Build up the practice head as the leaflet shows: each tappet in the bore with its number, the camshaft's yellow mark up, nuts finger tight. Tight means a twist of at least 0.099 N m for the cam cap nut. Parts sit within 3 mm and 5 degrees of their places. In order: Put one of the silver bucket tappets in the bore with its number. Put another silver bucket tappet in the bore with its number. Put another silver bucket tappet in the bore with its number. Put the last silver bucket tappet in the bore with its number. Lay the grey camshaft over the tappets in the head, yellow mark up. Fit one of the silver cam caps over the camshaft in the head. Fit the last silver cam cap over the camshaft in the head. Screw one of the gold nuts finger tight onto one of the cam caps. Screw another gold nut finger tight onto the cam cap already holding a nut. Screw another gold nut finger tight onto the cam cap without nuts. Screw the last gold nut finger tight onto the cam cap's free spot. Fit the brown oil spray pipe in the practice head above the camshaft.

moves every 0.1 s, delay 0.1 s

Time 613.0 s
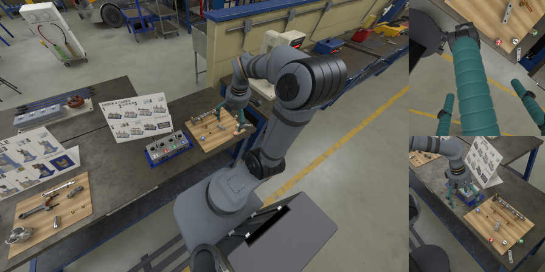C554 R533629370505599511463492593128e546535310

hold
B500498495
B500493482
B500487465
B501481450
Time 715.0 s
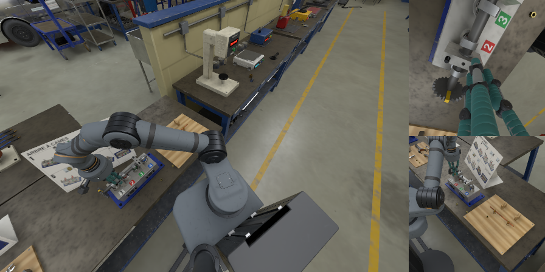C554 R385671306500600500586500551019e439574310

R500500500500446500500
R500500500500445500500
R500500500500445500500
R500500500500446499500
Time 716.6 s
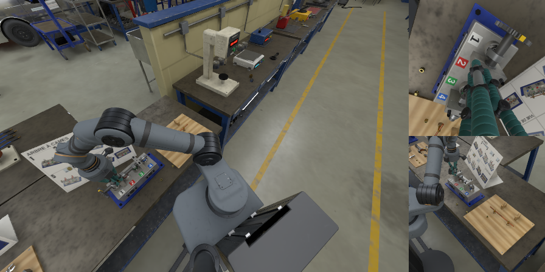C554 R385671306499600500418499443013e437569309

R500500501500540500500
R500500501500550500500
R501500501500554500500
R500499501500554500500
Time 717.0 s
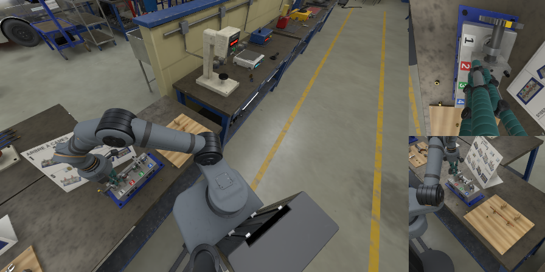C554 R385670306500600500403500476012e437570309

R500499501500554500500
R500499500500553500500e501505501
R500499501500553500500
R501499501500554500500
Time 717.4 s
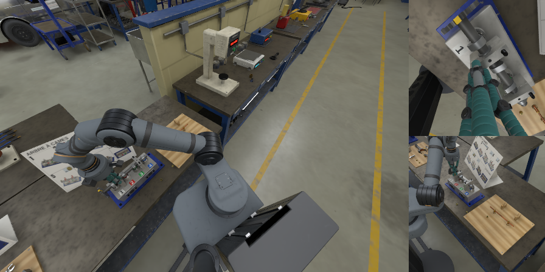C554 R385671306500600500421500562011e438571310

R501499501500554500500
R501499500500555500500
R501499500500554500500
R501499500500554500500
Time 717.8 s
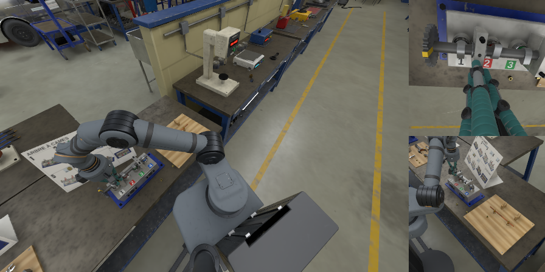C554 R385671306500600500491500600011e438572310

R501499501500554500500
R501499501500554500500e504504502
R501499501500554500500
R501499500500555500500
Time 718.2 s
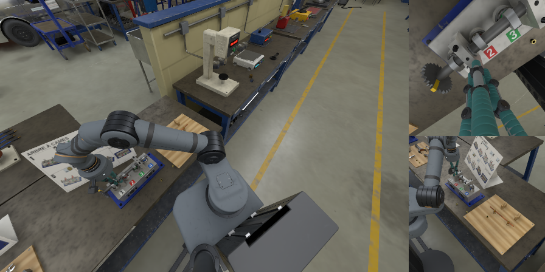C554 R385671306500600500566500575011e439574310

R500499500500554500500
R501499500500555500500
R501499501500554500500
R501499501500553500500
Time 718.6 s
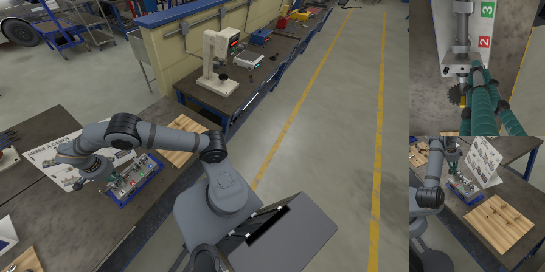C554 R385672306499600500599501513011e439575310

R501499500500554500500
R501499500500554499500e501505500
R501499500500555499500
R500499500500552500500
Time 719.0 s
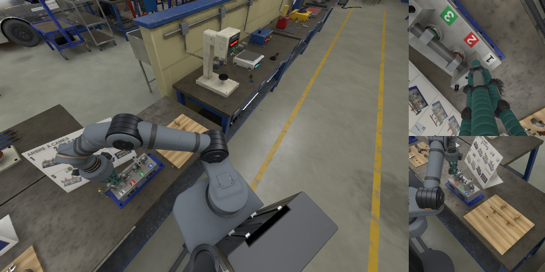C554 R385671306499600500572500431012e440576310

R500499500500534500500
R500499501500513500500
hold
hold
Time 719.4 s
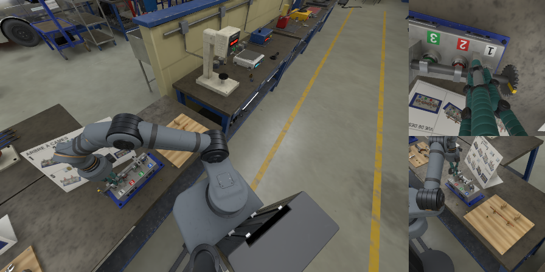C554 R385670306499600500532500405013e440576310

R500499500500500500511
R500498500500499500500
hold
R501500500
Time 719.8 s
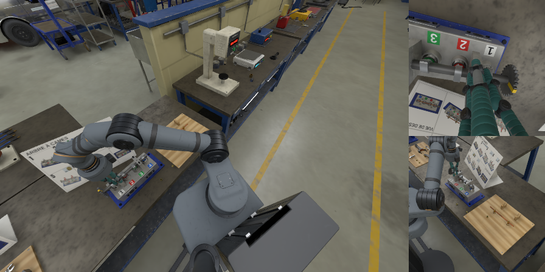C554 R385670306499600500532500405019e440575310

hold
hold
hold
hold
R500488500
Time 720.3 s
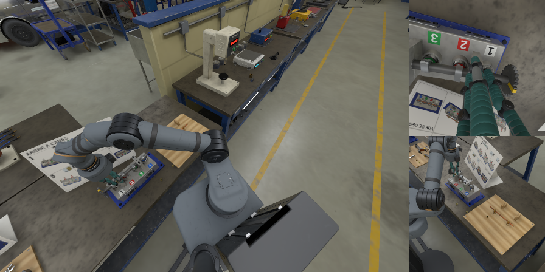C554 R385670306499600500532500405024e440575311

R501477500500498500504
R508477502500490500500
R516487504500480500500
R520498506500467500500
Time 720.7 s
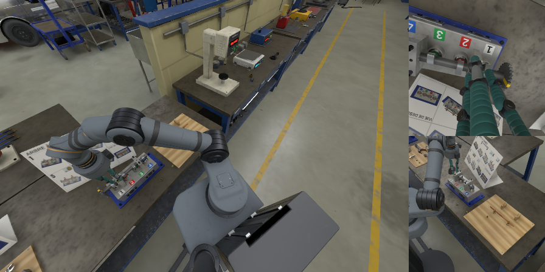C554 R386663306499600500538500408027e443571311

R522508507500456499500
R525515507500450499500
R527517507500449500500
R529518508500449500500
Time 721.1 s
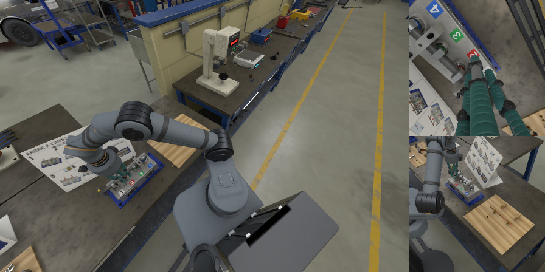C554 R398666309499600500589501454028e450567313

R529518509500449500500
R528518508500449499500
R528518508500449499500
R529518508500449499500
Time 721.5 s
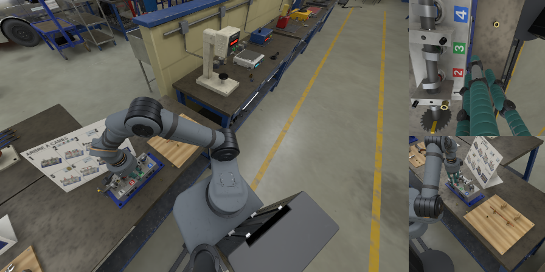C554 R410674313499600501596501529028e456565315

R529518509500448500500e515503504
R528518508499449500500e515505505
R528518508499450499500e509503505
R523518506500456499500
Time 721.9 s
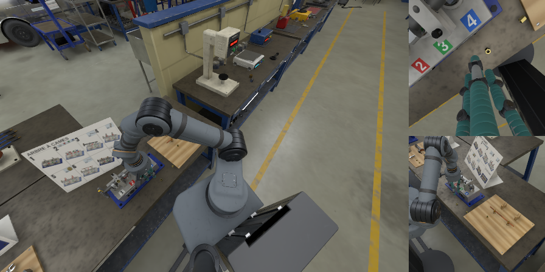C554 R422683316499600500548500588028e462566316

R516517505500465500500
R511519503500480500500
R507521502500493499500
R503516501
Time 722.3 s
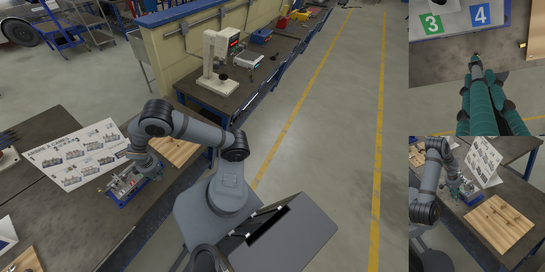C554 R429692318499600500507500600028e463569317

R500509500
R499503500
hold
hold
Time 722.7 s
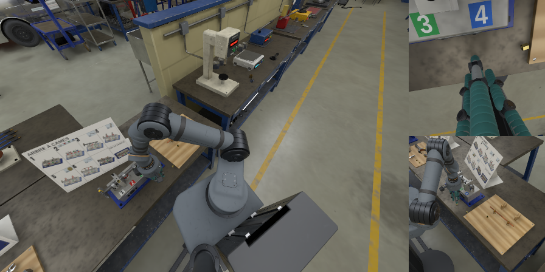C554 R429695318500600500507500600028e461572318

hold
R501510500500499501500
R501518500500498501500
R500520500
R499517500500499500500
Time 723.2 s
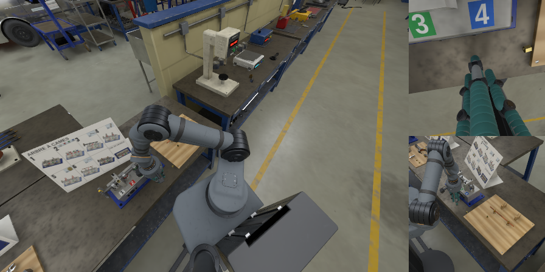C554 R429699318499600500506500600028e460575318

R500514500
R500511500500500501472
R500507500500501500500
R500503500500502500500
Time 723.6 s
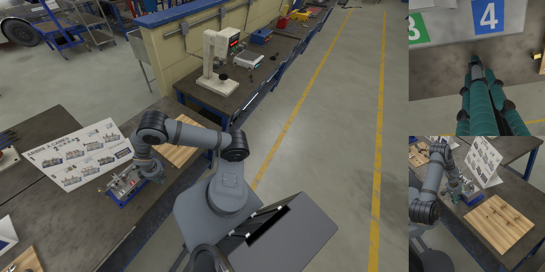C554 R429706318499600500505500600027e457580318

hold
hold
R500500500
hold
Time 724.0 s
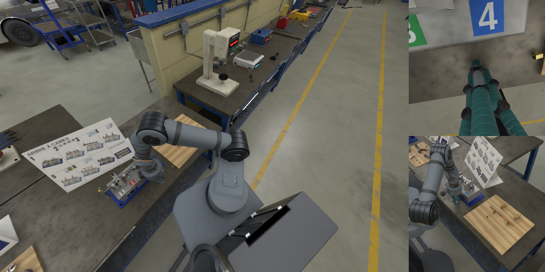C554 R429707318499600500507500600012e457581318

R500498500
R500489500
R499477500
R494465500
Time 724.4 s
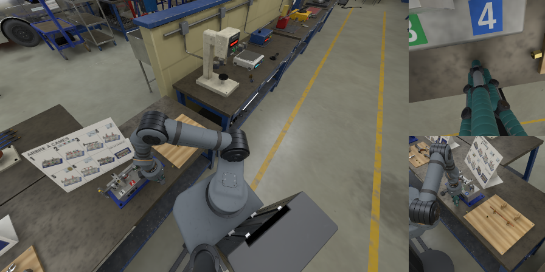C554 R429705318499600500507500600011e458579317

R488459499500497500500
R483465499500483499500
R479474498500467499500
R470477498500457499500
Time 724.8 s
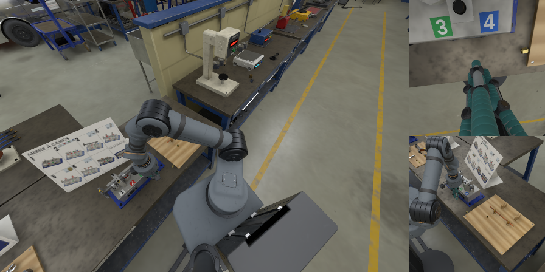C554 R426691318498600500502500600011e460568318

R463475497501453500500e486497498
R459473497501451500500
R458472497500450500500
R458472497500450500500
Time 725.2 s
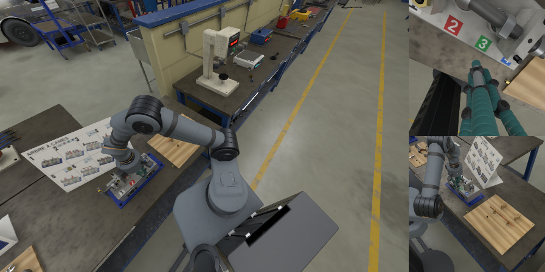C554 R410677317499600500434500575011e455565317

R458474497500451500500
R458473497500450500500
R458473497500450501500
R460475497500451501500
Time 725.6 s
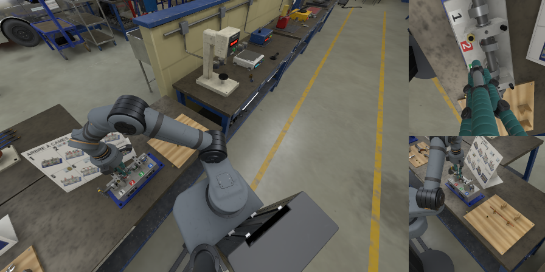C554 R392665316500600499401500510011e444565316

R463479498501454501500
R469492498501463501500
R476506498500473500500
R487517499500486500500
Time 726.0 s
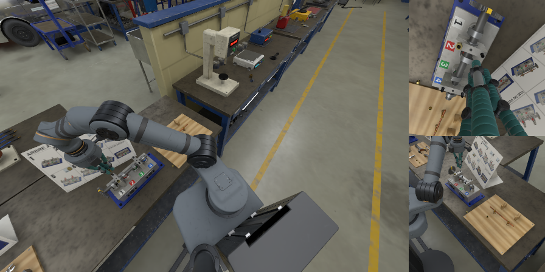C554 R377657315500600500415500447011e433567313

R495520501500495501500
R500515501
R501508500
R500504500
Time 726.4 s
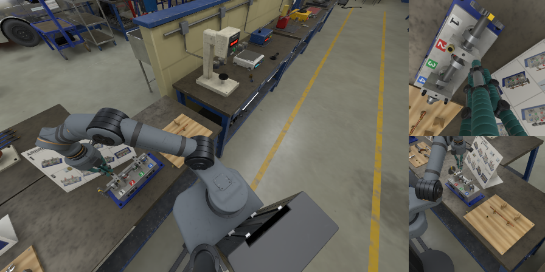C554 R373664315500600500423500437011e429572312

hold
hold
hold
R502502499
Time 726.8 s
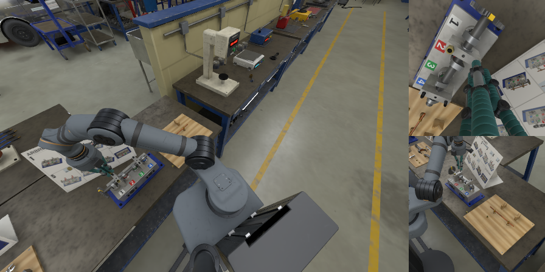C554 R373665315500600500422500437011e429573313

R503504499501500501500
R502506500
R501506500
R500507500
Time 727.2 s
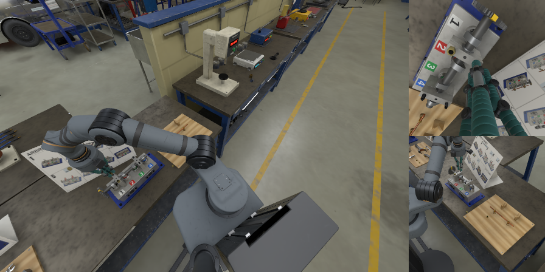C554 R374667314499600501423500437011e430573312

R500507500
R500506500
R501505500
R501504500
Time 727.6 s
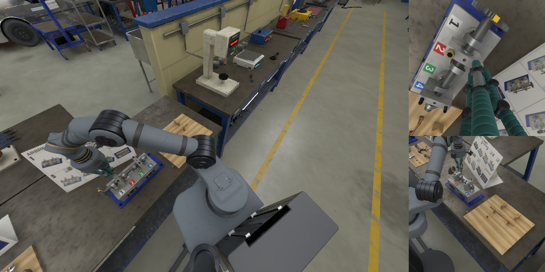C554 R374669314499600500423499437011e429574312

hold
hold
R501504500500523499504e500507501
R501504500499546499500
R501504500499554500500
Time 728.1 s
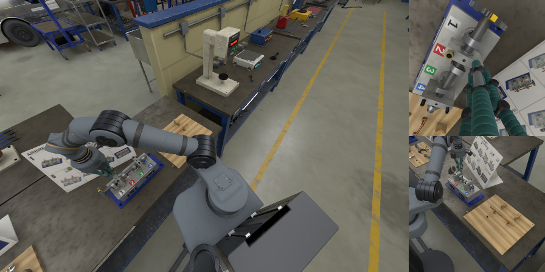C554 R374669314499600501415499447011e429575313

R501504500499555500500
R501504500500555499500
R501504500500555499500
R501504500499555499500
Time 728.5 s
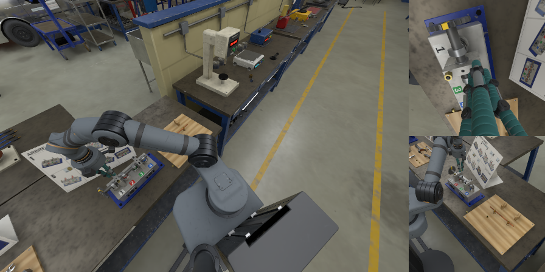C554 R374669314499600500403498525012e430576313

R501504500499555500500
R501504500499556500500
R501504500500555499500e500505500
R501504500499555499500e500508502
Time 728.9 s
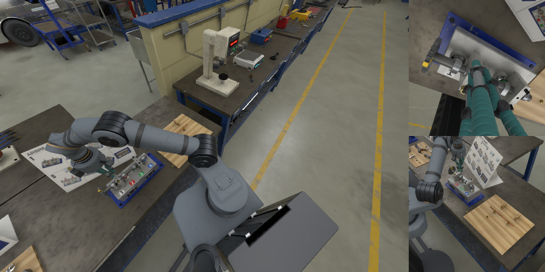C554 R374669314498600500453499588012e430576313

R501503500499555499500
R501503500500555500500
R501503500500556500500
R501503500500556500500
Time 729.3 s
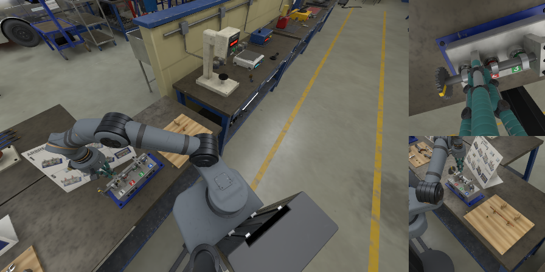C554 R374670314499600500531500595012e430577313

R501503500499555499500
R501503500499555499500
R501503500500555500500
R501503500500556500500e502506501
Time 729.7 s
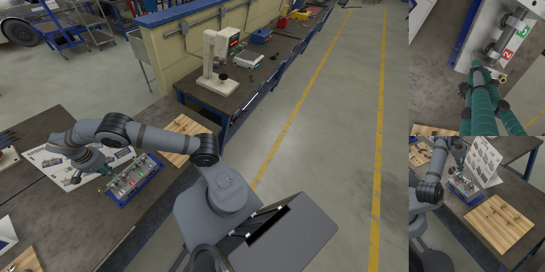C554 R374670314499600500591501542012e430578314

R501503500500556500500
R501503500500555499500
R501503500500555499500
R501503500499555500500
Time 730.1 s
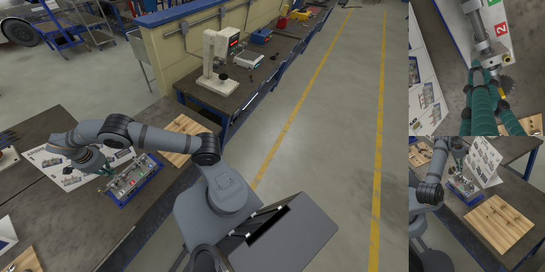C554 R374670314499600500592501462012e431579314

R501503500500555500500
R501503500500556499500e499508500
R501503500500552499500
R501503500500532500500
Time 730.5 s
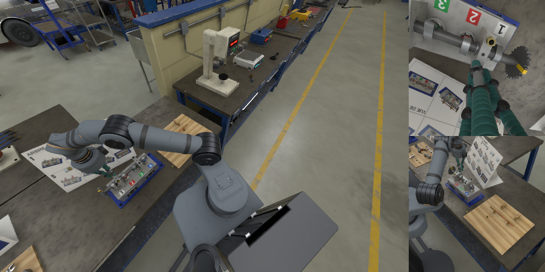C554 R374670314499600500535501406012e431581314

R501503500500511500500
hold
hold
R501504500500499499510
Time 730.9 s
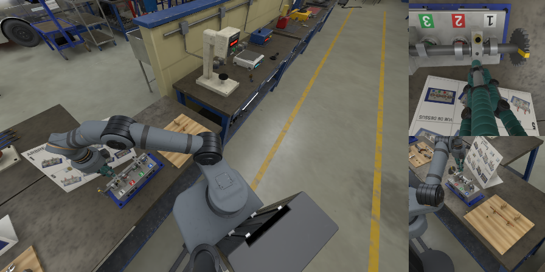C554 R374670314499600501507501400012e432581314

R501505500500495499507
R501505500500476499500
R500501501500456500500
R500499500500446500500
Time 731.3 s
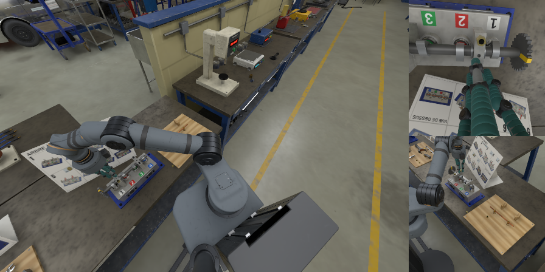C554 R374671314500600500514501401019e431582314

R500499499500445500500
R499500499500445500500
R500500501500445500500
R500500500500445500500e500500500
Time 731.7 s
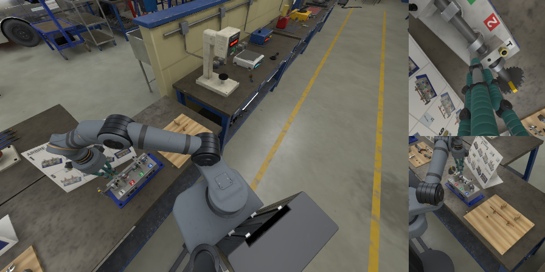C554 R374671314499600501581501441019e431580314

R500500500500445500500
R500500500500445500500
R500500500500446500500
R500500500500445500500
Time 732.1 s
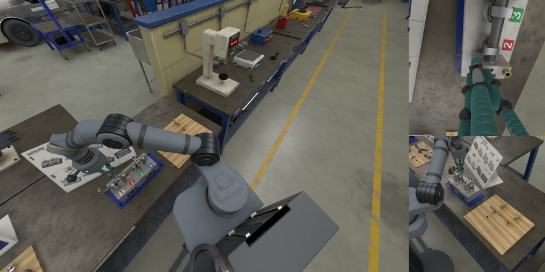C554 R374671314499600500596501529019e430579313

R500500500500444500500
R500500500500445500500
R500500500500445500500
R500500500500445500500e498500500
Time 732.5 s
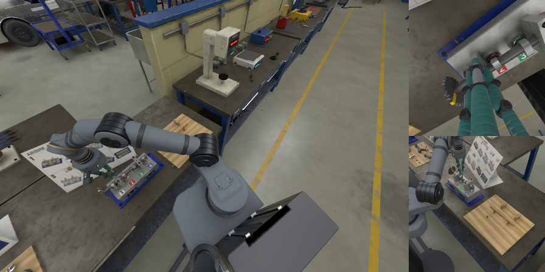C554 R374671314499600500543500590019e430577313

R500500500500445500500
R500500500500445500500
R500500500501445500500
R500500500501444500500
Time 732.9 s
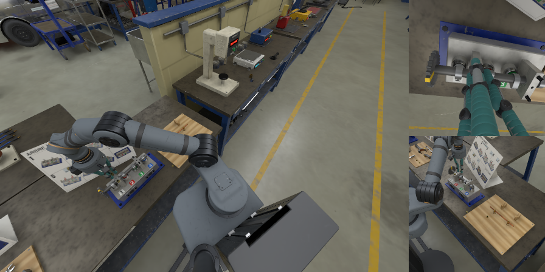C554 R374670314499600500463500593019e430576313

R500500500500445500500
R500500500500445499500e499501500
R500500501501445500500
R500500500500446500500
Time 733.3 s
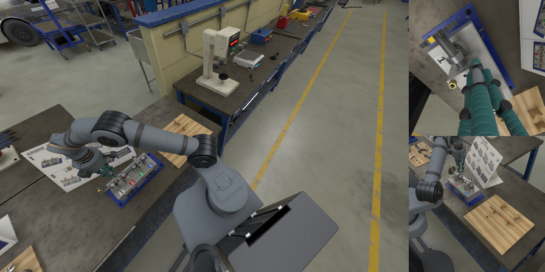C554 R374671314499600500406499535019e429576313

R500500500500447500490
R500500500500454500500
R500500500500467500500
R500500500501494500500
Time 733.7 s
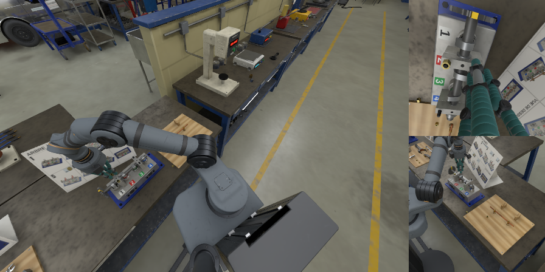C554 R374671314499600500408499460014e429575313

R501500500501521500494
R501500500500541500500e501504501
R501500500499551500500
R501500500499554500504
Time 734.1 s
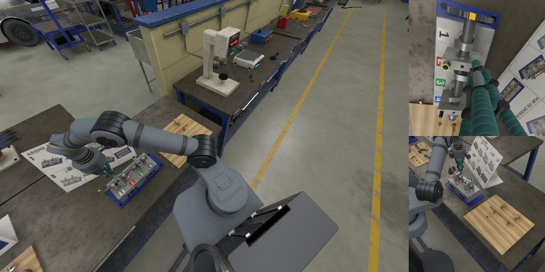C554 R374671314499600500402499480012e430576313

R501500500499555500500
R501500500500555500500
R501500500500556500500
R501500500499556500500
